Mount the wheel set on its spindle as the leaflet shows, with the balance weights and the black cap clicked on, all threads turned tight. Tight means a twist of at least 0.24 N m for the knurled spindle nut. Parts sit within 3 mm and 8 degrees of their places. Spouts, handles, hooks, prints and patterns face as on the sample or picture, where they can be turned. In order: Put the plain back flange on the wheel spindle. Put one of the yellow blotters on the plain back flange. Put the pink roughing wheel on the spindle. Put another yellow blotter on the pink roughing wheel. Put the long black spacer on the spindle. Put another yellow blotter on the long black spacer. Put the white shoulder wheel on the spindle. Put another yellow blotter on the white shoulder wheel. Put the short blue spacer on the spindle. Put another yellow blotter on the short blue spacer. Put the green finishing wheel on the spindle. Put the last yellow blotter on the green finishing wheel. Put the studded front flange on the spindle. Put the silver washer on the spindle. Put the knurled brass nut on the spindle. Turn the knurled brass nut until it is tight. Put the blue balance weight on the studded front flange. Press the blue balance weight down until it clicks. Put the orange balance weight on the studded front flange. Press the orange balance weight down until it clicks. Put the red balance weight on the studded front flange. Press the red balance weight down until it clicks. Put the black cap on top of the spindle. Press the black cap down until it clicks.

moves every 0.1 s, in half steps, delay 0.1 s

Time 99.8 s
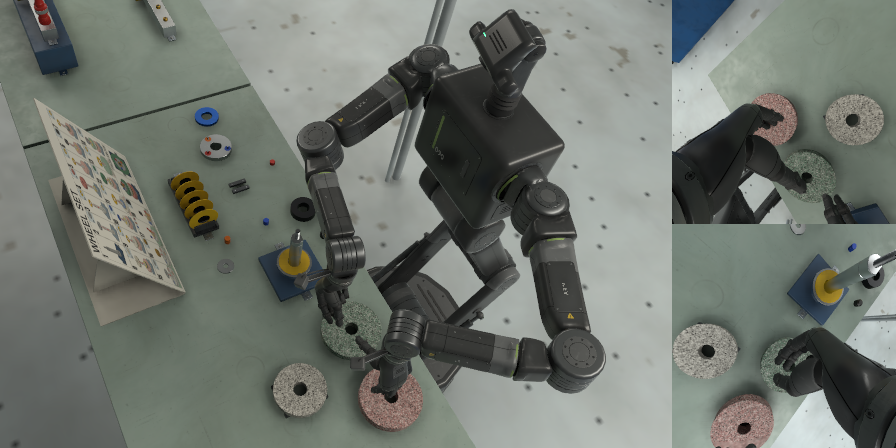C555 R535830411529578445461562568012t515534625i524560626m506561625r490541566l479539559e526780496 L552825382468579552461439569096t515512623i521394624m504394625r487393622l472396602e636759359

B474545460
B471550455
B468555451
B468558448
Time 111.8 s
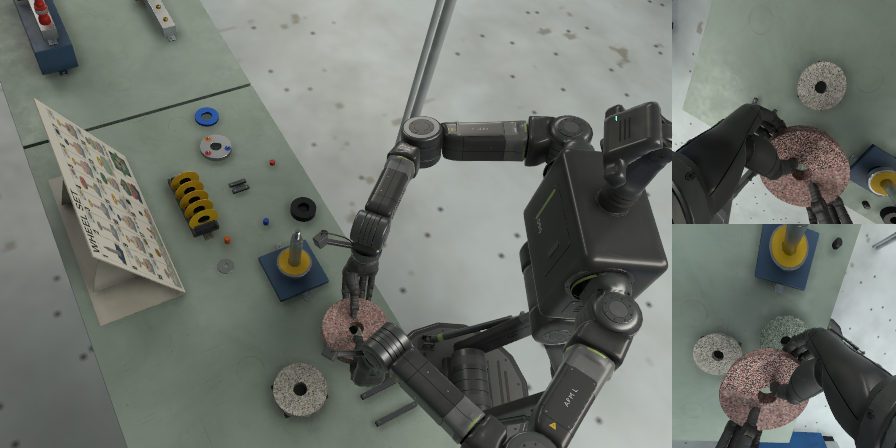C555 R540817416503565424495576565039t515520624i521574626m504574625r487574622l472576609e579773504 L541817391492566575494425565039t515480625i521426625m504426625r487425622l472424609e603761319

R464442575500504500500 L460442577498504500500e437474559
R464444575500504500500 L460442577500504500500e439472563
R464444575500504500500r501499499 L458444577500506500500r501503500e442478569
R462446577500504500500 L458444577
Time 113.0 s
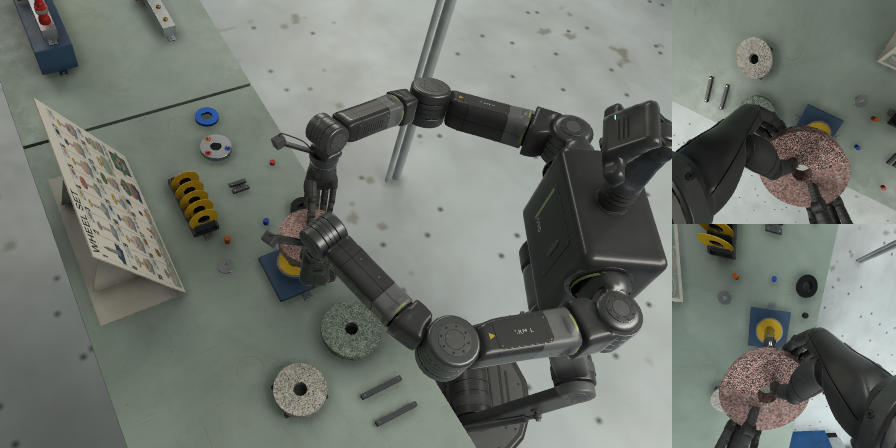C555 R513802464496565424502576565040t515520624i522575625m504574625r488574621l472576609e583763523 L513801439500566575499425566039t515480625i521426626m504426625r488426621l472424609e574755369

R471522564500504500500 L467522561
R481540539i499494500e502510498 L481540541500502500500i500504499
R493552513 L493550515
R500548500i499494499 L500550500e503522516
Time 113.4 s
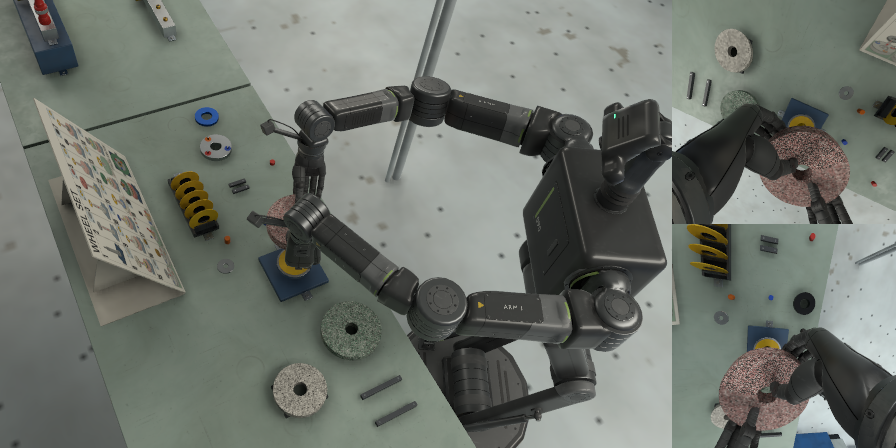C555 R508809474495565424504576564040t515520624i521575626m504574625r487575622l472576609e583765524 L507809449502566575500425566039t515480625i521426625m504426625r488426621l472424609e573758384

R504544494 L502544494r500502500
R504536494 L504536494
R504518498 L506518498
R504506498
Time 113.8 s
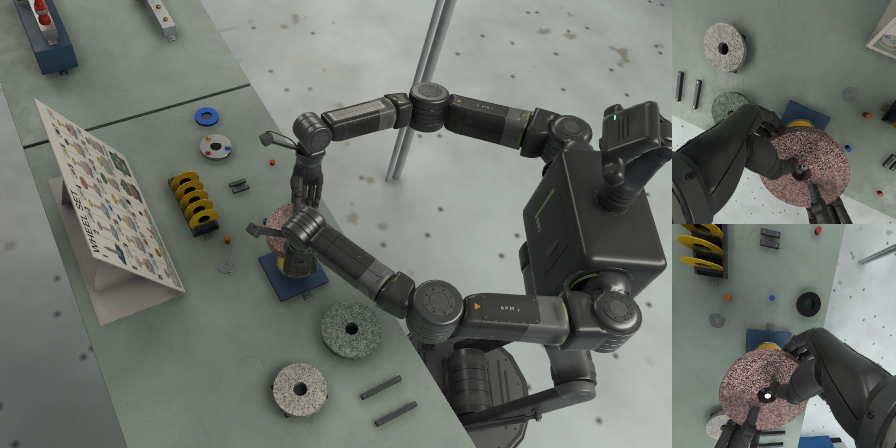C555 R508817473495565424504576565039t515520624i521573625m504574625r487574622l472576609e584769524 L507817448501566575501425566039t515480625i521426625m504426625r487425622l472424609e573762384

hold
L504496498
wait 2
Li501504500
L506496497
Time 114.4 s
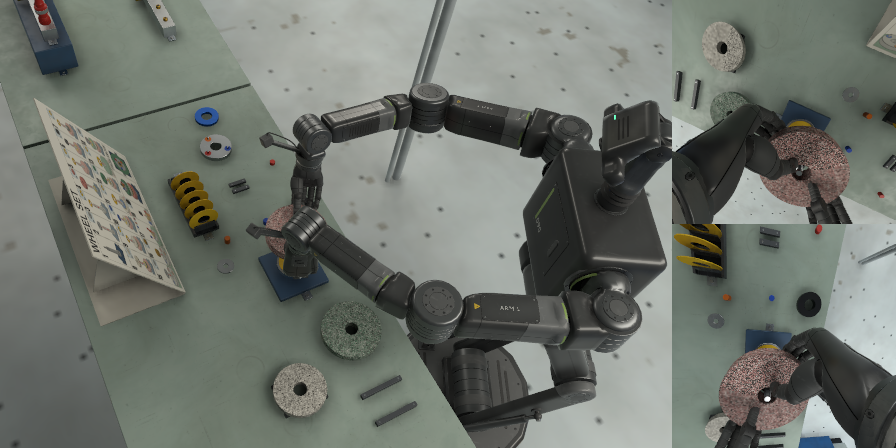C555 R508817473495565424504576565039t515520624i521573625m504574625r487574622l472576609e584769524 L507817448501566575501425566039t515480625i521426625m504426625r487425622l472424609e573762384

R506496495502500500500 L508498495500500502500
R509500491 L509502491i500504499
R509506493 L507508493
R504512496i500496500 L504512494i499504499
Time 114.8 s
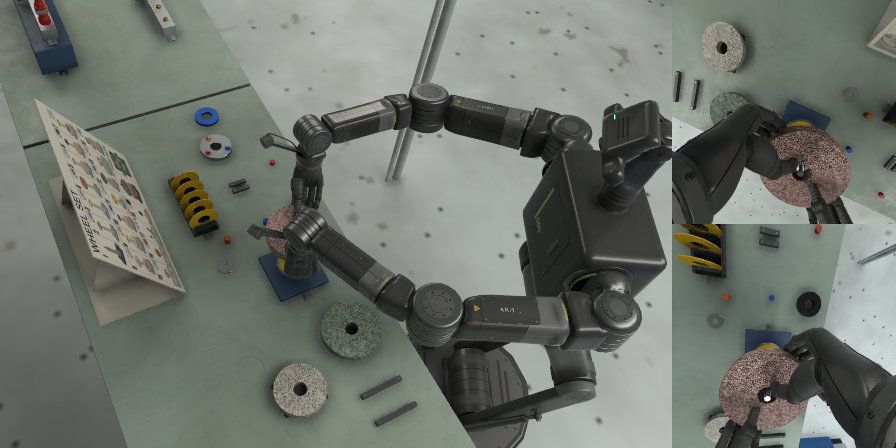C555 R509818473495565424504576565039t515520624i521573625m504574625r487574622l472576609e584770524 L508818447501566575501425566039t515480625i522426625m504426625r488425622l472424609e573762382

R502516498 L504514498
R502522498 L504520498r500503499
R504534498i500495499 L504532498
R506546498 L504546498
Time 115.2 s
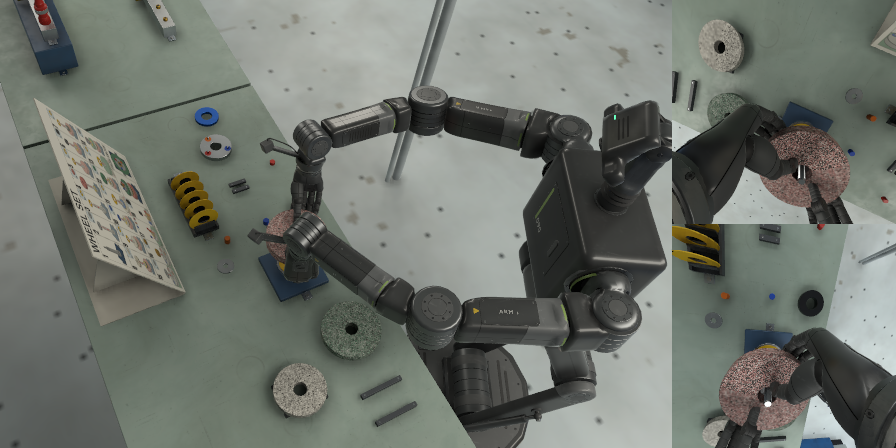C555 R509822473495565424504576565040t515520624i521574626m504574625r487575622l472576609e584772523 L508822447501566575501425566039t515480625i521426625m504426625r487426621l472424609e574765383

R504556498502500502500 L504558498
R504562498 L504562498
R502564498e499524482 L504564498
R504560498 L504560498
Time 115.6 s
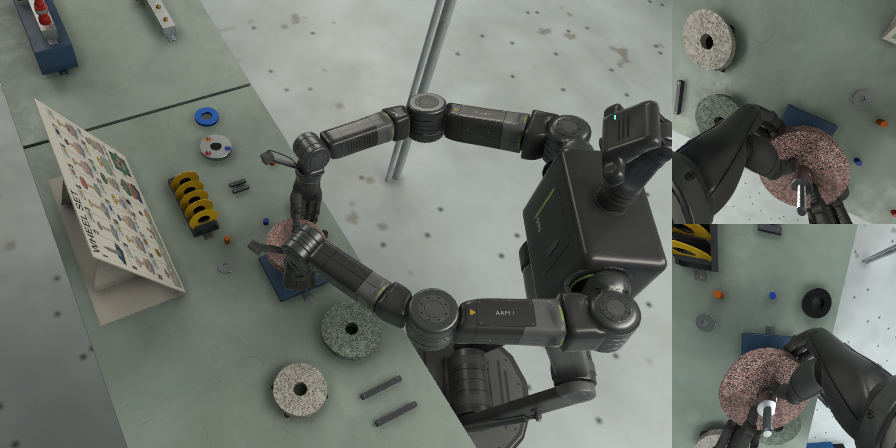C555 R509835473495565425503576565039t515520624i521574625m504574625r487575622l472576609e585778522 L508834447501566575501425566039t515480625i521426625m504426625r487426621l472424609e575772386

R504552498 L504552496
R504542498 L504542496
R504528498 L504528498i500503500r500502500
R504516498 L504516498
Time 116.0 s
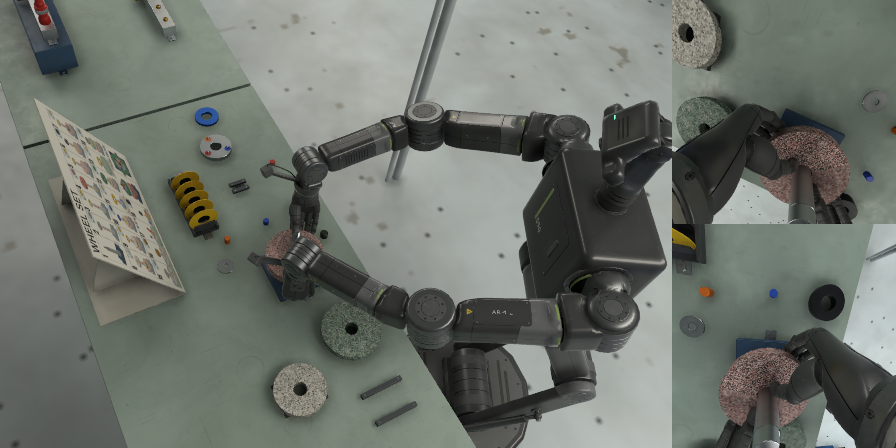C555 R509845473495565424503576565039t515520624i521574625m504574625r487575622l472576609e585782519 L508845447501566575501425566039t515480625i521426625m504426625r487426621l472424609e576778390

hold
L506498498500500500500
hold
Ri500497500r500501500
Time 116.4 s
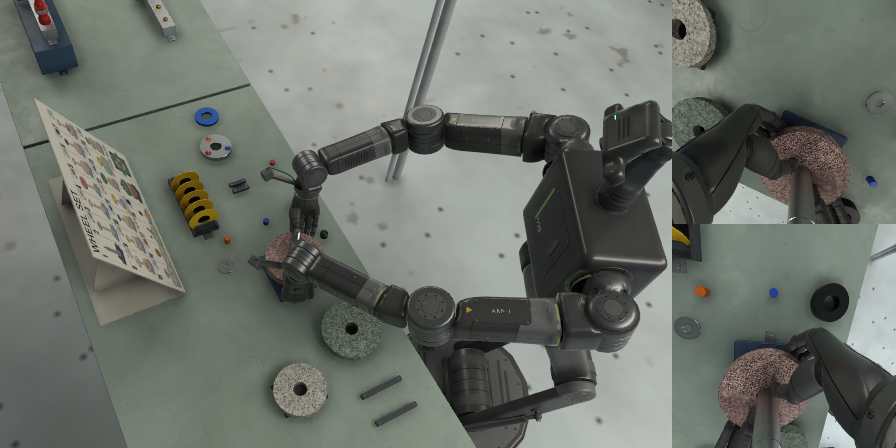C555 R509847473495565425503576565039t515520624i521572625m504574625r487574622l472576609e585782519 L508847448501566575501425566038t515480625i521427625m504426625r487426622l472424609e576778390

Rt500499500i500499500m500501500r500502500l500502500 L504496496t500501500i500501500m500499501r501500500l500499500
R503496506t500498500i499501500m500502500r500503500l500503500 L505496490t500502500i500498500m500498501r500498500l500497500
R505496516i499502500m500502500 L504496480m500498500
R504498526 L502496470i500498500r500498500e498494480
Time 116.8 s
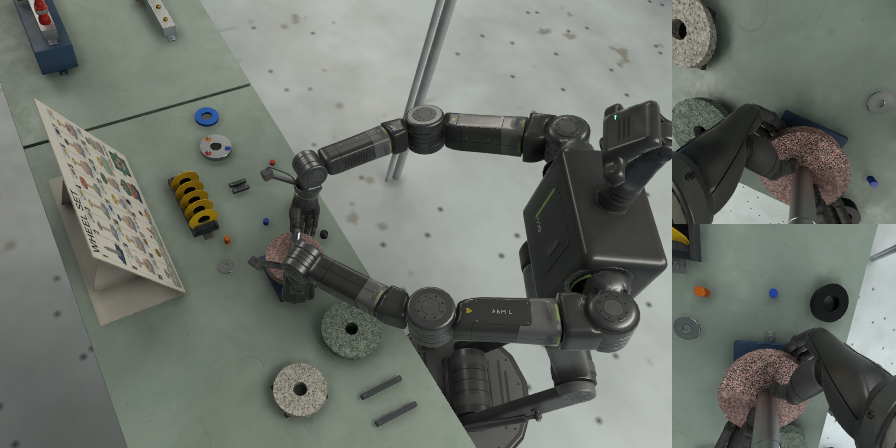C555 R509847474495566425503575565042t515518624i520574625m504576625r487576622l472578609e585782520 L508847446501566575501425566041t515482625i521426625m504424626r488425622l472421609e576778389

R504496528i500502500 L503496468i500498500r500498500e498492476
R504482530 L501482466
R505464535 L501468464
R505440539i501501500 L501442460
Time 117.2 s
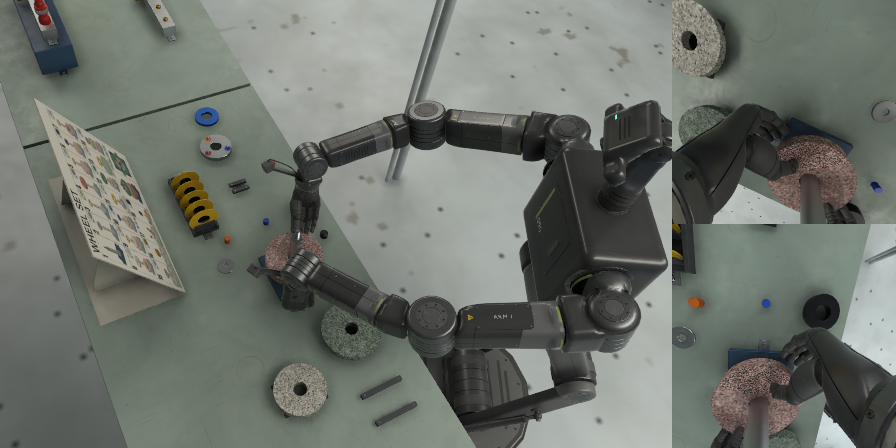C555 R509844480495566425503575566043t515518624i520576625m504576625r487577622l472579609e586781524 L507844440501566575501425566043t515482625i521424625m504424625r488423622l472421609e575776382

R505422539 L503426458
R504412526 L503408468
R503410512 L501396482
R502422502e492460505 L502394494
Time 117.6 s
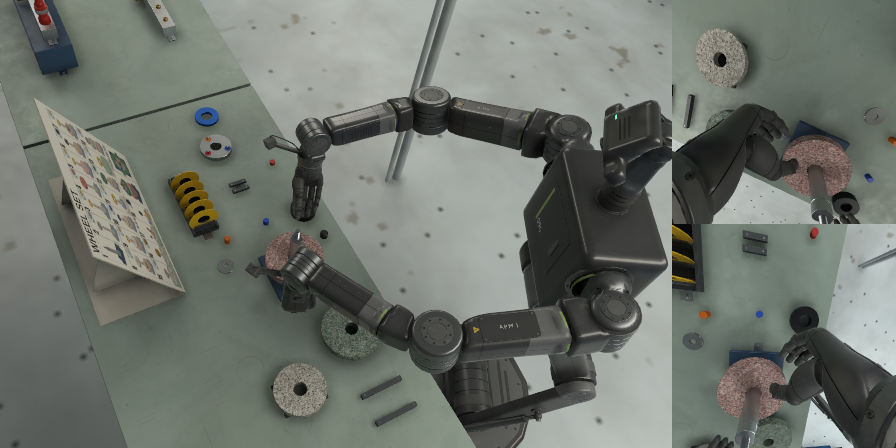C555 R510828486494566425503575566043t515518624i521576625m504576625r487577622l472579609e587774530 L507827434500566575501425566043t515482625i521424625m504424625r488423622l472421609e574768372

R502442500 L502404496
R502466500 L504424498e496458500
L502444498
L502468500
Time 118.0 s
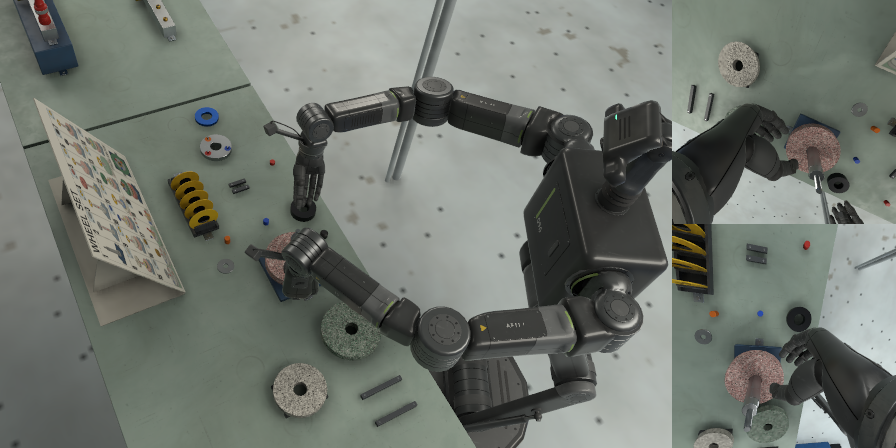C555 R509820486495566425503575566043t515518624i521576625m504576625r487577622l472579609e587770531 L507812434501566575501425566043t515482625i521424625m504424625r488423622l472421609e574759371

L502484500
hold
hold
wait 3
R502498496 L504498496
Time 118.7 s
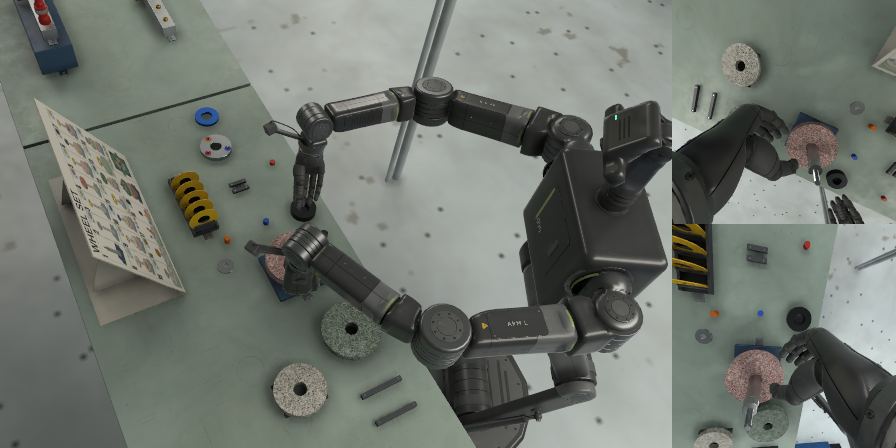C555 R509821486495566425503575566043t515518624i521576625m504576625r487577622l472579609e587770531 L507810434501566575501425566043t515482625i521424625m504424625r488423622l472421609e574758371

hold
hold
L502498498
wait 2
B501499501
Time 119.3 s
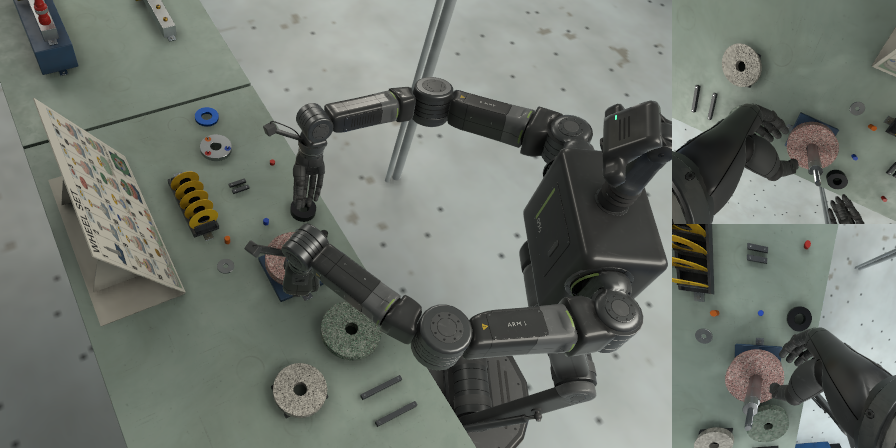C555 R509821486495566425503575566043t515518624i521576625m504576625r487577622l472579609e587770531 L507810434501566575501425566043t515482625i521424625m504424625r488423622l472421609e574759370

B501493505
B503485512
B504475521
R503498508 B506467528
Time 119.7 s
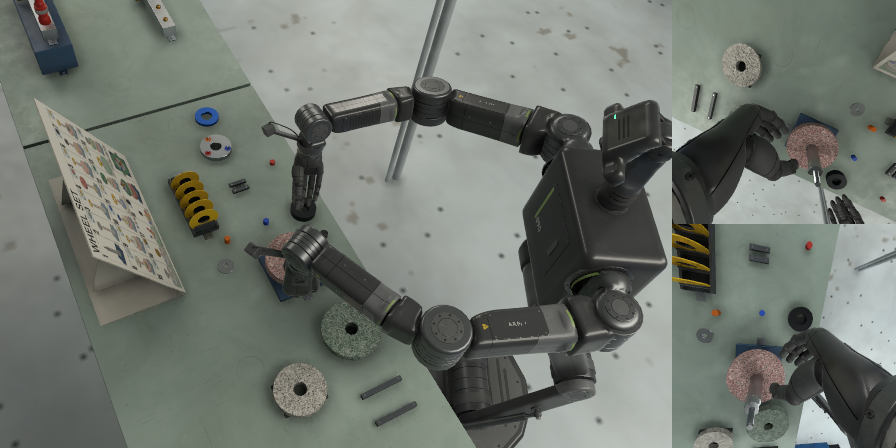C555 R508820485496566425502575566043t515518624i521576625m504576625r487577622l472579609e583770534 L507810433499566575500425566043t515482625i521424625m504424625r488423622l472421609e575759373

B508458535
B510451540
B511446545
B512442549
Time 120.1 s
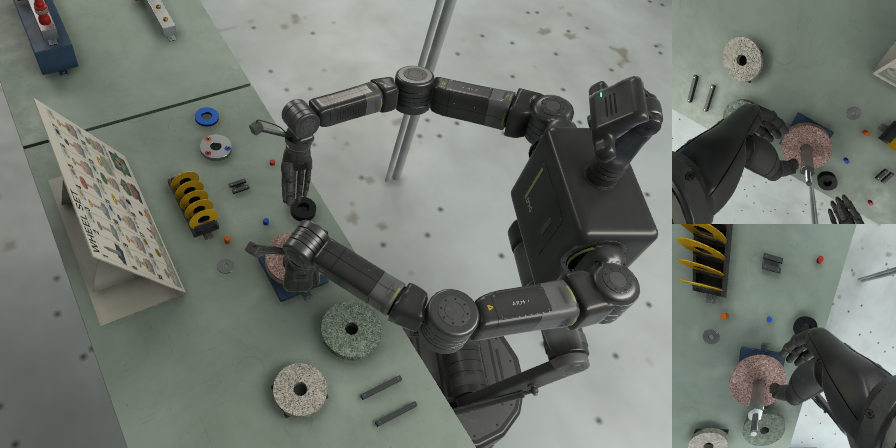C555 R501820488504566425495575566043t515518624i521576625m504576625r487577622l472579609e570770544 L505810436491566575493425566043t515482625i521424625m504424625r488423622l472421609e579759384

B513438553
B513436554
B513435555
B513436554
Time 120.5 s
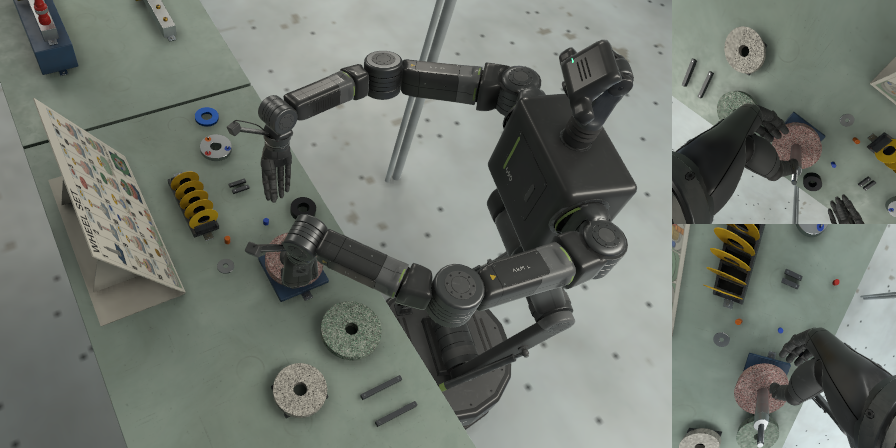C555 R490820489515566426485575564043t515518624i521576625m504576625r487577622l472579609e549770555 L502810438480566573483425564043t515482625i521424625m504424625r488423622l472421609e584759398

B513438552
B513441549
B512446546
B510453540
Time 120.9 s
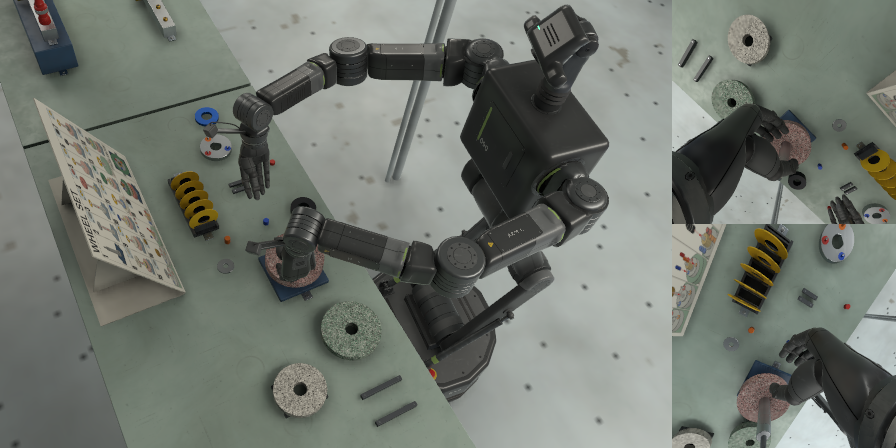C555 R479821489526566429476575561043t515518624i521576625m504576625r487577622l472579609e529770562 L498810441470566569474425561043t515482625i521424625m504424625r488423622l472421609e585759412

B507459535
B506466528
B504476521
B503485513
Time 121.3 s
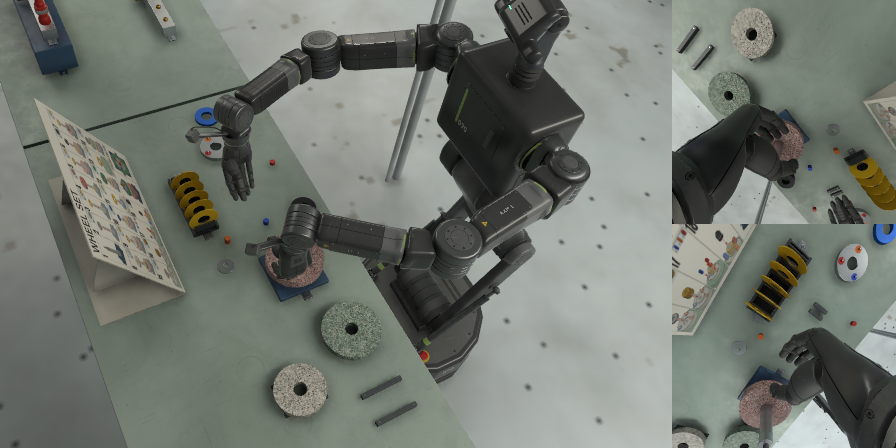C555 R472821488533566432470575559043t515518624i521576625m504576625r487577622l472579609e516770566 L496810442464566566468425558043t515482625i521424625m504424625r488423622l472421609e586759420

hold
hold
hold
hold
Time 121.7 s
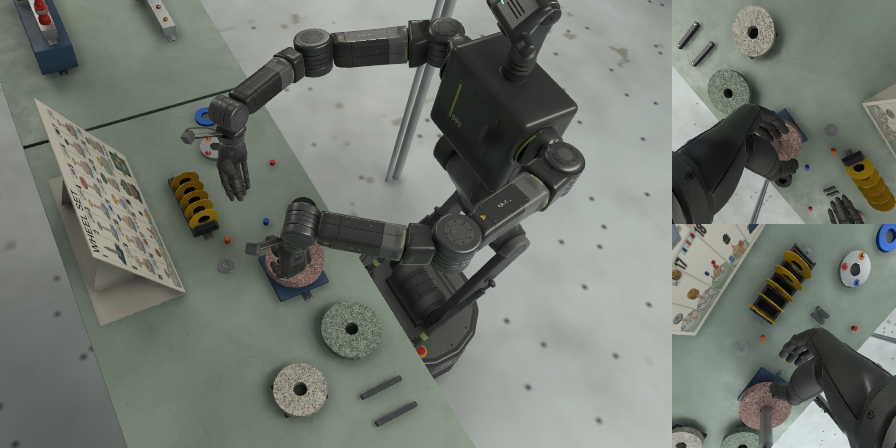C555 R471821487534566433469575558043t515518624i521576625m504576625r487577622l472579609e515770566 L496810441462566565468425557043t515482625i521424625m504424625r488423622l472421609e586759421

hold
hold
hold
hold
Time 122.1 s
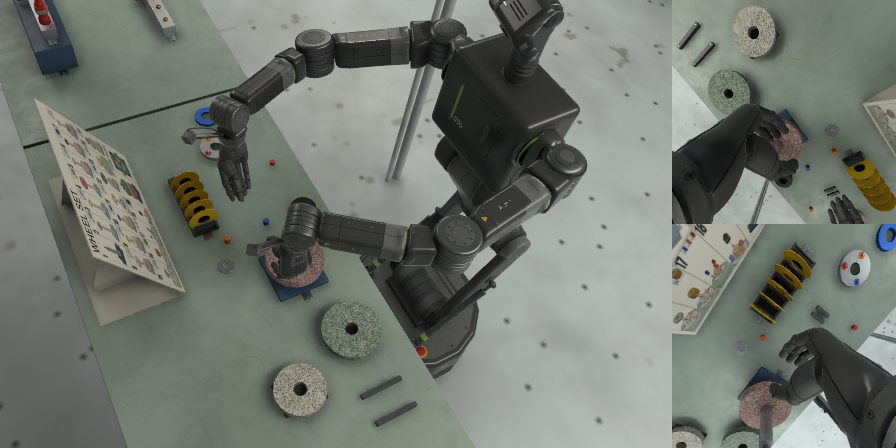C555 R471821488534566433469575558043t515518624i521576625m504576625r487577622l472579609e515770566 L496810442463566565468425558043t515482625i521424625m504424625r488423622l472421609e585759421

hold
L525498490
L548500480
L575502466500498502500
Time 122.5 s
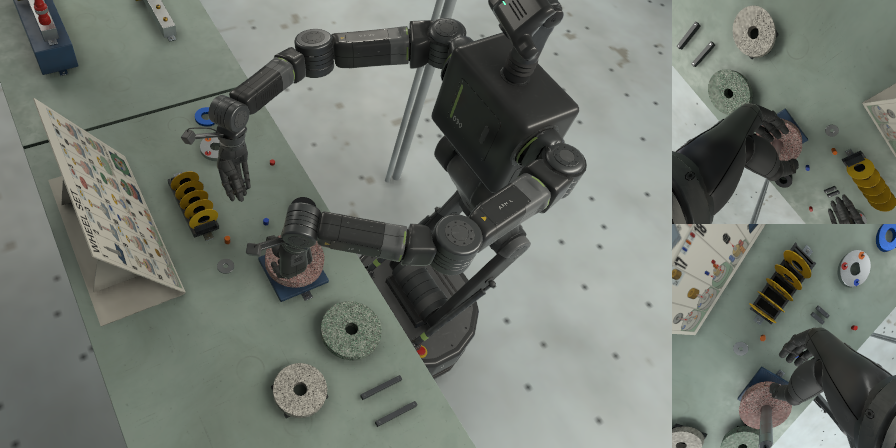C555 R471821488534566433469575558043t515518624i521576625m504576625r487577622l472579609e515770566 L498811441462566565467425558043t515482625i521424625m504424625r488423622l472421609e589759417

L592502459
L606502455
L610502453500500502500e600502432
L610504453e603496440
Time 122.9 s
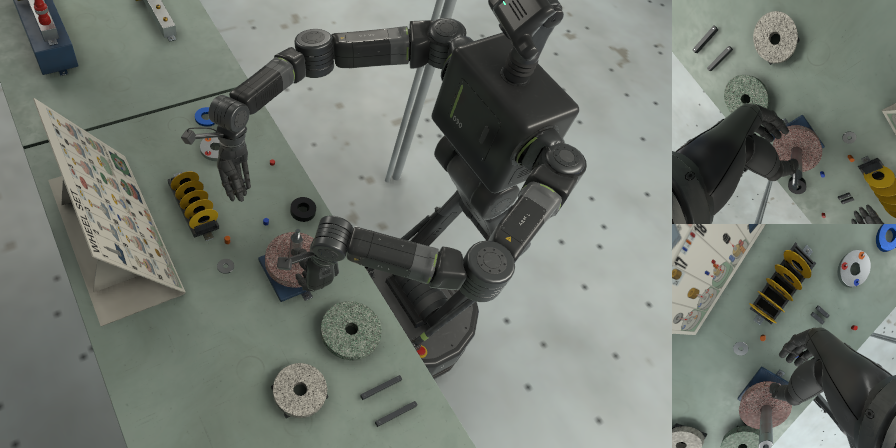C555 R471820487534566433469575558043t515518624i521576625m504576625r487577622l472579609e515770566 L516811433461566564468425557043t515482625i521424625m504424625r488423622l472421609e608760402

L610504453500498502500
L612504453
L610502453
L608502453500500500500
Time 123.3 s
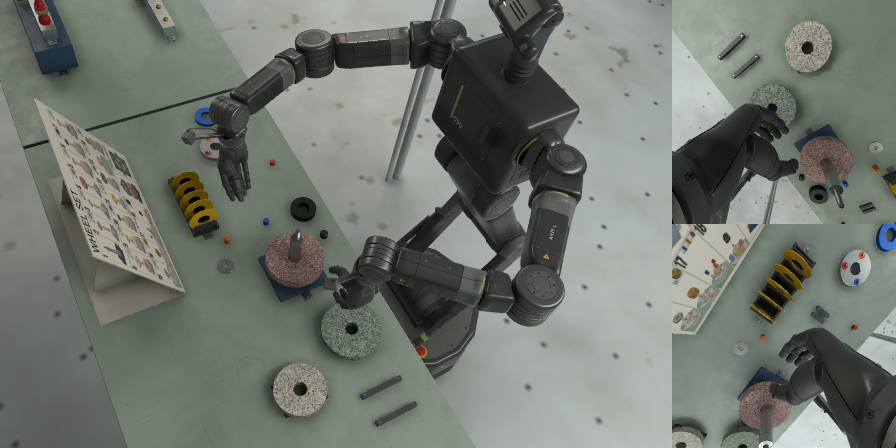C555 R471820487534566433469575558043t515518624i521576625m504576625r487577622l472579609e515770566 L537812423459565563468424557043t515482625i521424625m504424625r488423622l472421609e630760393

L610502453
L610502453498498502500
L608504455
L600504458
